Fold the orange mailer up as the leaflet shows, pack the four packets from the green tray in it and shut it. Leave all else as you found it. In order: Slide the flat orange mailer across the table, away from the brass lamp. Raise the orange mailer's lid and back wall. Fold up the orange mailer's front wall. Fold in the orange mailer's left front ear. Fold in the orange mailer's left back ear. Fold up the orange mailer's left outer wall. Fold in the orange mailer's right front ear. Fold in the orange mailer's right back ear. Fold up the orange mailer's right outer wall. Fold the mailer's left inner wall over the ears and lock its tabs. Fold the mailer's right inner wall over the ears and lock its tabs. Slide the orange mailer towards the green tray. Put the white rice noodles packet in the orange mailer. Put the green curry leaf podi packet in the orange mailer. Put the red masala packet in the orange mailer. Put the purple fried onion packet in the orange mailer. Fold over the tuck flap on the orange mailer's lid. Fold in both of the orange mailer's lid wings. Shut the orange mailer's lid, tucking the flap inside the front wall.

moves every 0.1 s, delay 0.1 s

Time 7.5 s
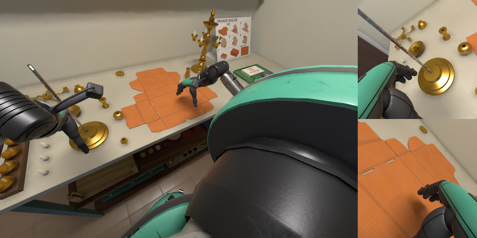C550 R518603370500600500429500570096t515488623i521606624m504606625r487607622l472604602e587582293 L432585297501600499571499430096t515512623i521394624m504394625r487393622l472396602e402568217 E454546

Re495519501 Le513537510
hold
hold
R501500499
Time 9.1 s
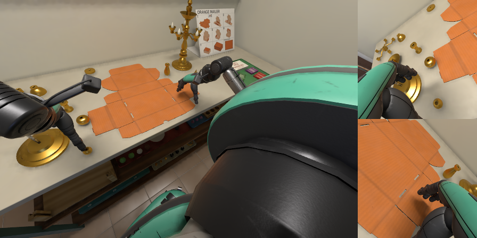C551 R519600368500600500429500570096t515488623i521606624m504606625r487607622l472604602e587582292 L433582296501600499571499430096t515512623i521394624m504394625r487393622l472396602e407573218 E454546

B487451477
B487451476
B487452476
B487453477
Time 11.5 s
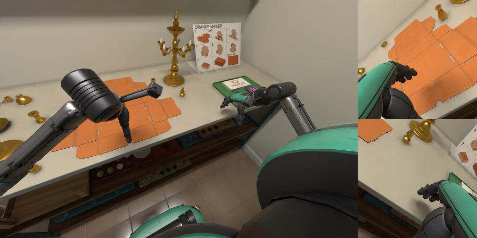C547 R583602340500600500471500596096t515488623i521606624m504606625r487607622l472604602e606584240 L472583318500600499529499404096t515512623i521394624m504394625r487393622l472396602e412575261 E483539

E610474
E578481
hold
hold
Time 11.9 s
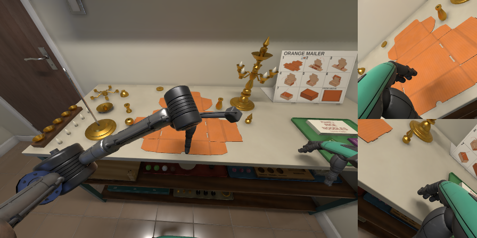C542 R619604298500600500510500600096t515488623i521606624m504606625r487607622l472604602e602585197 L508585320500600499490499400096t515512623i521394624m504394625r487393622l472396602e431576291 E505534

hold
hold
hold
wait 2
R489498513499499500500t500505501i500495501m500495500r500495500l500497502 L490502512499501500500t500495501i500505501m500505500r500505500l500503502
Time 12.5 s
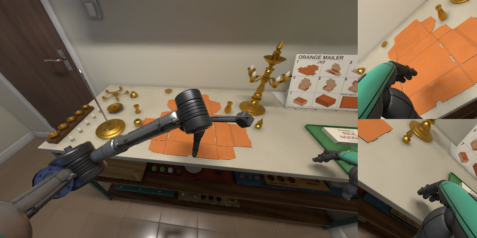C541 R620604295500600500512500599096t515488623i521606624m504606625r487607622l472604602e601586195 L510585319500600499488499401096t515512623i521394624m504394625r487393622l472396602e432576292 E507533

R479496527497498500500t500510501i500490501m500489500r500489500l500492504 L480504524498503501500t500490501i500510501m500511500r500511500l500508504
R475495534497497500500t500511501i500488501m500488500r500488500l500491504 L474505530497503501500t500489501i500512501m500512500r500512500l500509505
R474496534497497500500t500513500i500488500m500488500r500488500l501492504 L475505530497503500500t500487500i500512500m500512500r500512500l501508504
R475496532497497500500t500512500i500489500m500488500r500488500l501494503 L476505529497503500500t500488500i500511500m500512500r500512500l501506503
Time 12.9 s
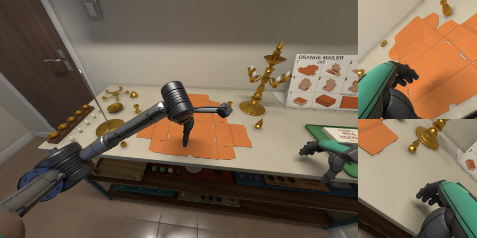C541 R610602308500600495508504600077t515500624i521592626m504594625r488594622l472595607e610581207 L501587330499600495484495401078t515500624i521408626m504407625r488406622l472404607e424575290 E507533

R476496531498498500500t500512500i500489500m500488500r500488500l500491503 L476504528497503501500t500488500i500511500m500512500r500512500l501509502
R476496532498498500500t500511500i500489500m500488500r500489500l500490502 L476504528497503501500t500494500i500511500m500512500r500512500l500511502
R475495533498497500500t500508500i500497500m500499500r500495500l500493500 L476504528497503500500t500495500i500505500m500505500r500505500l500507501
R475495533498497501500t500501500i500499500m500499500l500503499 L476505529498503500500t500496500i500504500m500504500r500504500l500505500
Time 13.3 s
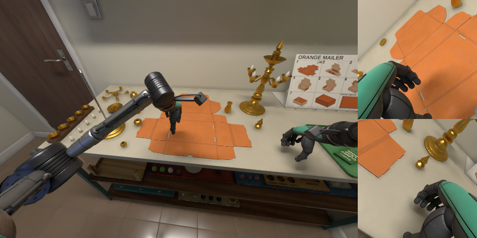C541 R600601322501600491504509599051t515514624i521580626m504580625r488580622l473583611e613577224 L491589343497599490479490403054t515489624i521421626m504420625r488420622l473416609e417573289 E507533

R474496533498498501500t500499500i500499500m500499500r500498500l500500498 L476505529498503501500m500502500l500504500
R474496533497497500500t501510499i500492499m500494499l500497499 L476504528498503501500t500501500i500501500m500501500
R475495532497497500500t500501500i500498500m500498500l500500499 L476504528497503500500t500494500i500504500m500502500
R475495532498497500500t500506500i500497500m500498500l499498500 L476505528497503500500t500498500i500501500m500501500
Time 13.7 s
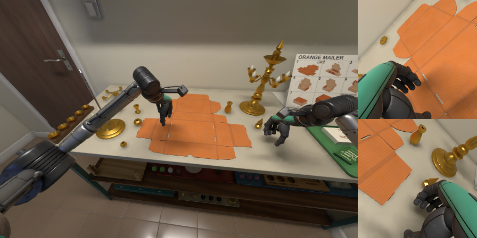C541 R589599336500599486500514599042t516519624i521576625m504578625r488579622l473582609e608578242 L480591355496599486475485404050t515486624i521422626m504422625r488422622l473420609e414571289 E507533

R475495532498497500500t499497500i500502500 L476504529498503501500t500495500i500503500m500502500
R474495533498497500500i500501500l500497500 L477505528498503501500t500501500i500499500m500499500
R475496532498498500500 L478506527498502501500t500501500m500499500
R476499532498498500500 L478508527498502501500i500498500m500499500
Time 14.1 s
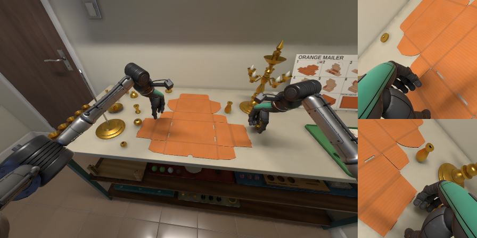C541 R577597352501598481496519598046t515516624i521578625m504578625r488578622l472580609e598576259 L469594369493598481471480406046t515484624i521423626m504422625r488422622l473420609e414568291 E507533

R478502531498498500500 L480510526498503500500
R481507528499498500500 L485514522498502500500
R485512524499498500500 L489518519499501501500
R490520519 L493522515500501501500
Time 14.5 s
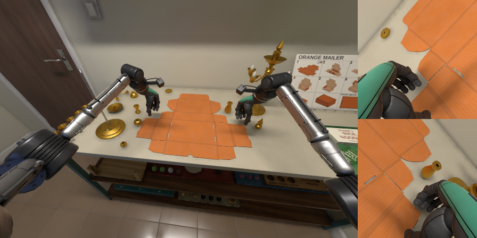C541 R569601364502597477492523597046t515516624i521578625m504578625r488578622l473580609e589573271 L462601378492597478468477408047t515484624i521422626m504422625r488422622l473420609e418566294 E507533

R495523515 L495523512
R498516508501500500500 L498515506
R500506502 L500505502
hold
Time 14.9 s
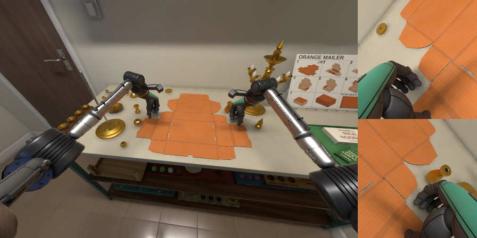C541 R568607367502597478492522597046t515516624i521578625m504578625r488578622l473580609e585573273 L461607381492597479468477408047t515484624i521422626m504422625r488422622l473420609e420566294 E507533

hold
hold
hold
R500507500 L499508500
R500515500 L499515500
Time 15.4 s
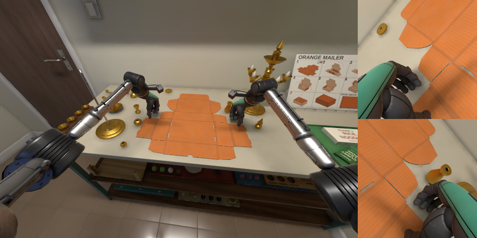C541 R568607367502598478492522597046t515516624i521578625m504578625r488578622l473580609e585574273 L461607381492597479468478408047t515484624i521422626m504422625r488422622l473420609e420567294 E507533

R500517500 L500516500e499503499
R500513500 L501512500e499501499
R500508499 L500507500
R500508498
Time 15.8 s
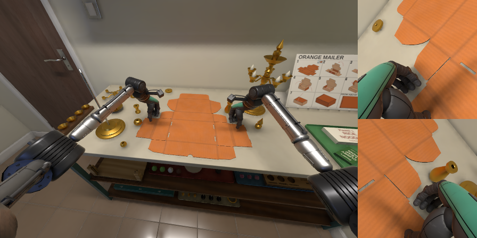C541 R568612368501598479492521597045t515516624i521575625m504577625r488578622l473580609e585575272 L461613381492597479468477408047t515484624i521422626m504422625r488422622l473420609e420568294 E507533

hold
Ri500503501m500501500
Ri500504501
Rm500502501
Ri501505501
Ri501506501
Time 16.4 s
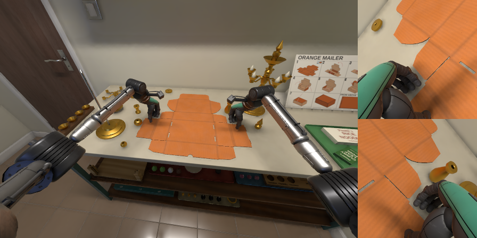C541 R568612368501598480492520598045t515516624i521575625m504577625r488578622l473580609e585575272 L461613381492597479468478408047t515484624i521422626m504422625r488422622l473420609e420568294 E507533

hold
Ri501507501
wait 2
R495504494i501508501 L504500496
R491502489m499502501 L507499489
R491502483498498500500 L504498480
R494502478m500499499 L499499473500498500500
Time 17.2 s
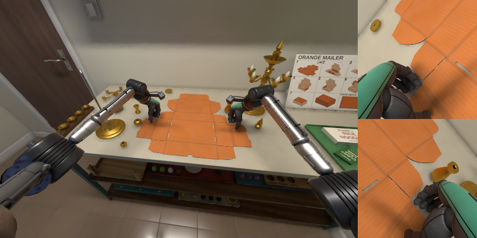C541 R566611364502598480492520598050t515516624i521583626m503579626r488578622l473580609e586577269 L463613376492597479468478408047t515484624i520422626m504422625r488422622l473420609e417570291 E507533

R495503475497497500500i501500500 L497500469
R495503475498497500500i501499500 L497499469499498499500
R495503475498497500500i501498500 L497499469499498499500
R496503475498497500500i501498500 L498500469499498499500i501499500
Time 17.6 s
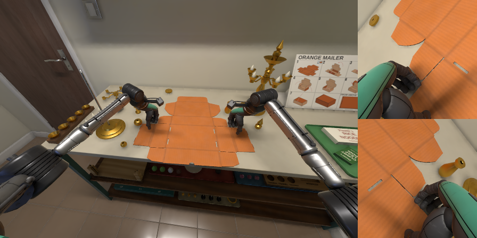C541 R565611355503598480489521597049t515516624i521582626m504578625r488578622l473580609e591581262 L461613365493598479471478407047t515484624i520423626m504422625r488422622l473420609e407574284 E507533

R496503476498497500500i502497500 L498500469499498500500
R497503476498498500500i501497500 L496500470499498500500
R497503475498498500500i501497500 L496500469499498500500i500501500
R496502475498497500500i500497500 L496500469499498500500
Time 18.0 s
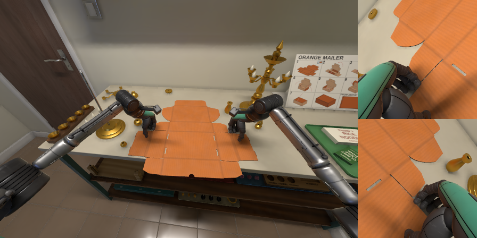C541 R563611345503598479486521597047t515516624i522580626m504578625r488578622l473580609e595584255 L460613351494598479474478406048t515484624i521421626m504422625r488422622l473420609e399575276 E507533

R497502476498497500500 L497500470499498500500e482496484
R497502477i499498500 L497500472499498500500
R498502485499499500500 L498501482
hold
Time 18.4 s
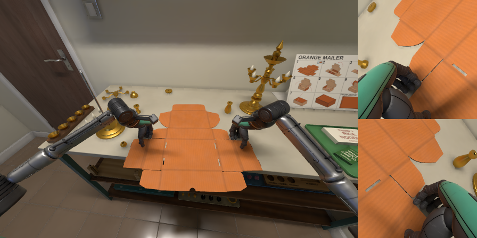C541 R562612336504598479483521596046t515516624i521577625m504578625r488578622l473580609e598585250 L458613338494598479477478405047t515484624i521422626m504422625r488422622l473420609e392574270 E507533

L500500500
hold
R501499499 L501498499
R502484499500499501500i499500500 L507485492
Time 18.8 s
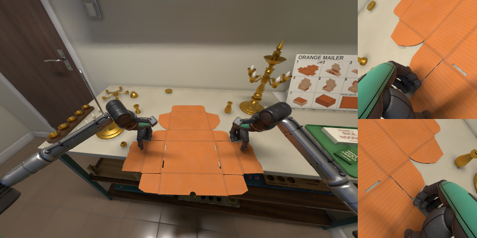C541 R562612336504598479482521596046t515516624i521577625m504578625r488578622l473580609e598585249 L458613338494597478477477405047t515484624i521422626m504422625r488422622l473420609e392573270 E507533

R503470502502497501500i499500500 L515473484500501500500
R507472505505493503500i500501500 L526479476499502500500
R511483507508489504500 L535493471498502501500
R513492508509487505500 L540499469498502501500
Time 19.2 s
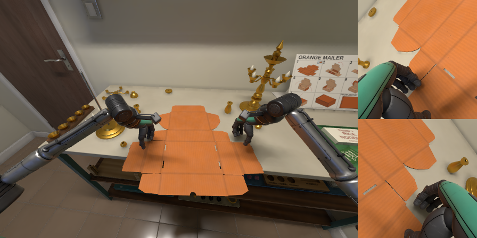C541 R564602337502599484474516595046t515516624i521577625m504578625r488578622l473580609e601582250 L467605330494597477476476406047t515484624i521422626m504422625r488422622l473420609e396575273 E507533

R513495509509487506500 L540500469498502501500
R513496509509487506500 L539500469497503500500
R513496509510487505500 L539500469498503500500
R513497509510487505500 L539500468498502501500
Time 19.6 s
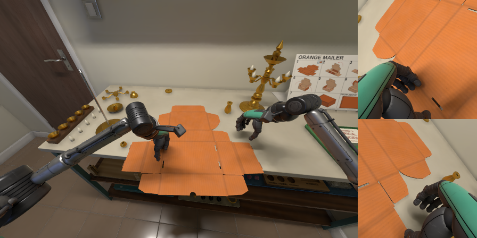C541 R570599342496600500453498588046t515516624i521578625m504578625r488578622l473580609e603582246 L486605315492596475472473408047t515484624i521422626m504422625r488422622l473420609e407581278 E507533

R513497509509487506500 L539500468498502501500
R513497509509488506500 L540500469498503500500e531503515
R513497509510488505500 L538502470498503500500e526491521
R513496509510487505500 L530510475498502500500e519491517
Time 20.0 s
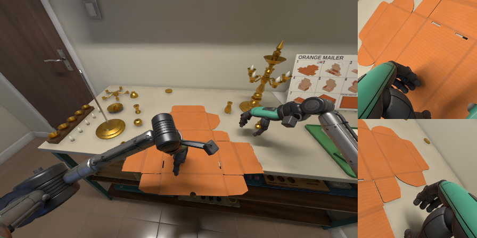C541 R574598346487599511440484578046t515516624i521578625m504578625r488578622l473580609e603582245 L501605303490596473469471409047t515484624i521422626m504422625r488422622l473420609e420582285 E507533

R512496508509488505500 L521518483498501500500e513500505
R507498505506493503500 L512523491e506506496
R502499502 L504523496
L500515499
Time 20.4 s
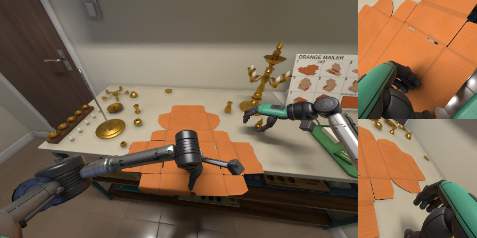C541 R578597349480596520431472566046t515516624i521578625m504578625r488578622l473580609e602582246 L509614296489595471468469410047t515484624i521423625m504422625r488422622l473420609e424583285 E507533

R499500500500500500500
L500500500
hold
Ri500501500 Li500499500
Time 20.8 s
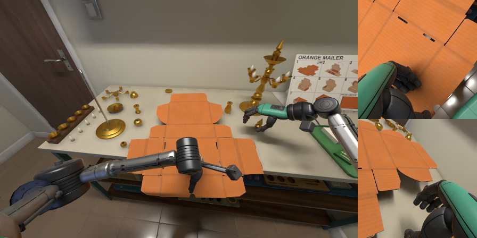C541 R578597349480596520431472566046t515516624i521578625m504578625r488578622l473580609e602582246 L509616296489595471468469410046t515484624i521423625m504423625r488422622l473420609e423583284 E507533

Rt516508501i501511500m500504501r500501500
Rt541527494i502532495m500523503r499511501l499504500
Rt552548478i504553481m500547497r498534497l495515496 Lm500499500
Rt538564461i504548477m500562482r496551487l491527490
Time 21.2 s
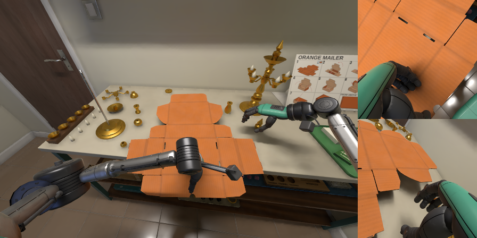C541 R578597349480596520431472566051t554539619i523609621m504601628r487592623l471585609e602582246 L509616296490595471468469410047t515484624i521423625m504423625r488422622l473420609e423583284 E507533

Rt502565454i504534477r496552476l490533482 Li500498500
Ri502515487r497532480l493526481 Lm500498501
Rt484521485i501507493m501510491l496515487
Rm501508492r499505495l498507492
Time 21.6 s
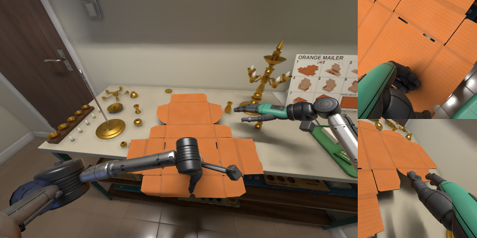C541 R578597349480596520431472566028t560601576i527642599m504646609r483642601l461618590e602582246 L509616296490595471468469410047t515484624i521422625m504423625r488422622l473420609e423583284 E507533

R500503501t497502500
R499519505501499501500
R498536511501498502500t499500501
R497544514502497503500t499500500
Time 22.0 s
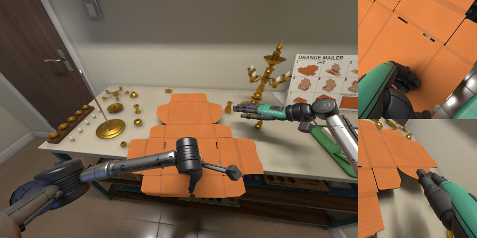C541 R578603351479596520430471565029t556604574i527644597m505653602r482645598l460623585e600584248 L509616296490595471468469410047t515484624i521422625m504422626r488422622l473420609e423583285 E507533

R496544514503497502500
R490539514502495502500 Lm499498500
R483530517502493501500t501500500
R475518518501491500500 Li501500500
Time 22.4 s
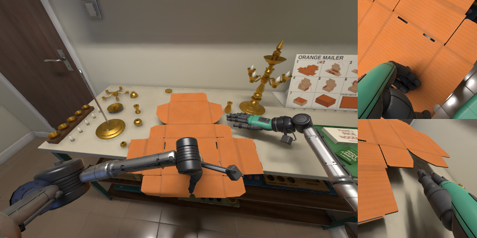C541 R574620357473594521427466560029t555604574i527644597m505653602r482645598l460623585e592587255 L509616296489595471468469410047t515484624i521422625m504422625r488422622l473420609e423583284 E507533

R469508518500489500500 Lm500498500
R467503519500489500500
R468502518501489500500t501500500 L500498501
R480501511501493499500 L501483504502500499500
